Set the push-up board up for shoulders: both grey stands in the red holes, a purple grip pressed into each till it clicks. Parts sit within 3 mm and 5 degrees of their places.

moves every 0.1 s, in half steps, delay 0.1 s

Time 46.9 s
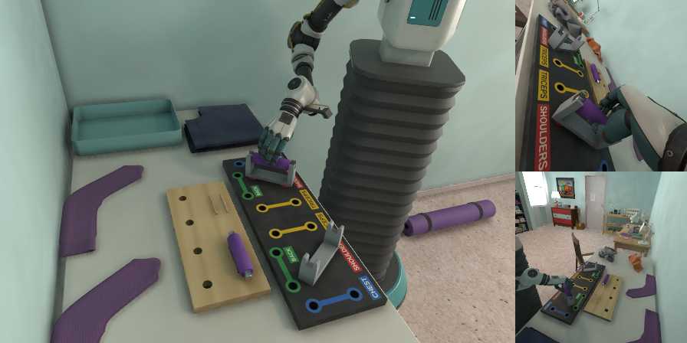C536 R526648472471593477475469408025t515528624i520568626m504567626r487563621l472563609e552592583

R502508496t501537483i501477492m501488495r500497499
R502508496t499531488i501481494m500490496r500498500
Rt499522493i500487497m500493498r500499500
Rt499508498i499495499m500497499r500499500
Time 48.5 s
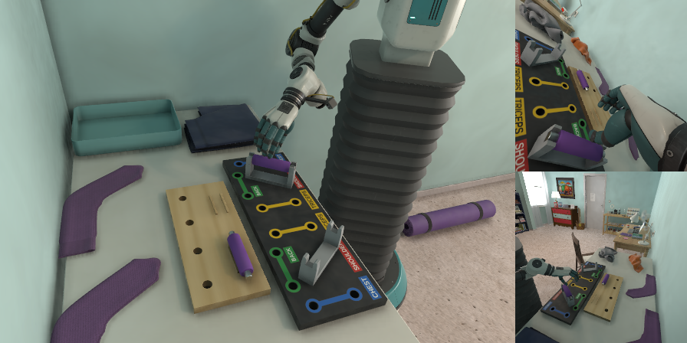C536 R523636460474593474459465416050t515514625i520579626m504579626r487579621l472581609e551597576

R472498364475540479500
R473498366480542482500
R473498366485544485500
R473496362494546490500
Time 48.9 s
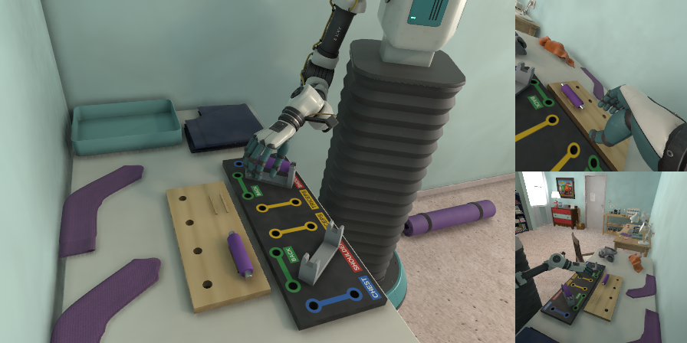C536 R517636434479592466433461437049t515515625i520579626m504579626r487579621l472582609e562612546

R475498363504546493500
R479504377511542497500
R481514394513536501500
R483522411514528503500
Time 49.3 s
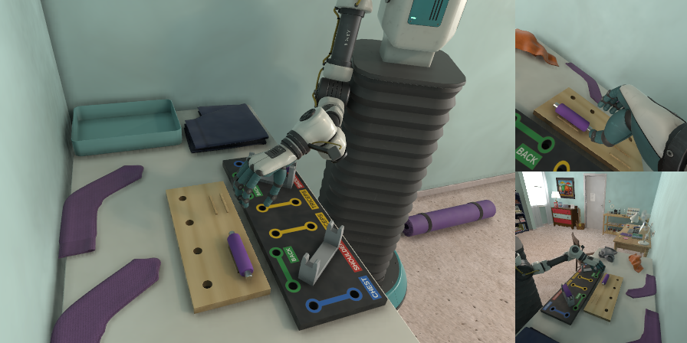C536 R512637408474594476416466458049t515515625i520579626m504579626r487579621l472582609e569612510

R487534424514522503500
R492538445511516504500
R498530471506510501500
R501518494
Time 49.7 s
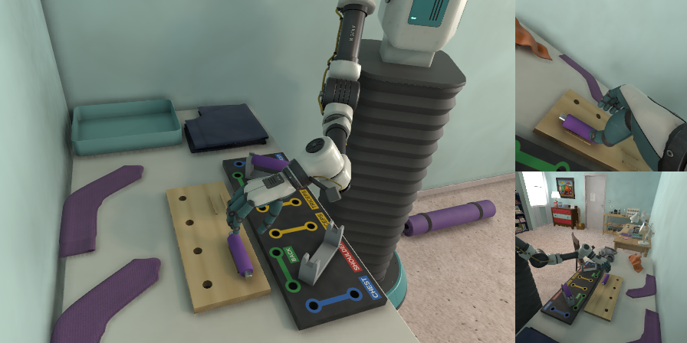C536 R509644395469594489411467468049t515515625i520579626m504579626r487579621l472582609e569602487

R503506504500500500500
hold
hold
hold
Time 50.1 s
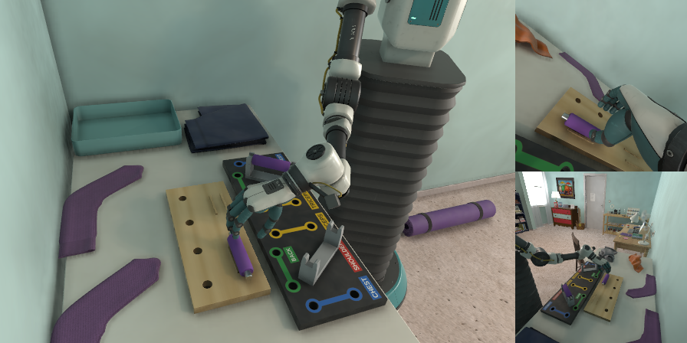C536 R509646394469595489411467469049t515515625i520579626m504579626r487579621l472582609e568601485

hold
hold
R501494503
R502494505
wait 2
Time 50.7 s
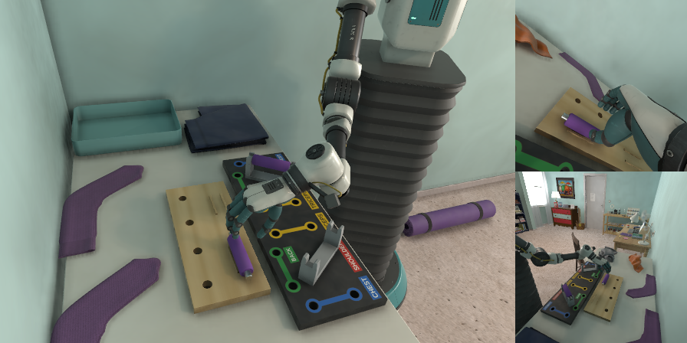C536 R509645394469595489411467468049t515515625i520579626m504579626r487579621l472582609e568601485

hold
R499508502500502500500
R497520501
R494542499
